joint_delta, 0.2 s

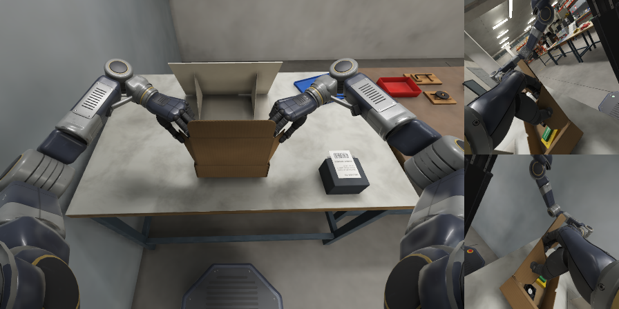R joints 37 73 -79 54 136 -100 -95, 476 -126 1014, -24 43 -87, -40 78 49, 33, tips 21 23 124, 22 72 125, 6 70 125, -10 41 62, -21 39 56. L joints 35 67 -67 55 124 -105 -90, 475 127 1014, -24 -43 -87, 39 78 -49, 33, tips 20 -23 124, 23 -72 125, 6 -70 125, -9 -41 63, -22 -40 57. Torso joints 611. Base. Head 0 55. Camera 107 0 1461, 57 0 -82, 0 -100 0

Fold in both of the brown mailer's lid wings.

R495566460503504518694539t492476500i502521500m500515501r500500502l500500502 L499558470503496514686539t493524499i501478499m500484500r500500502l500500501 B500500500 E500500
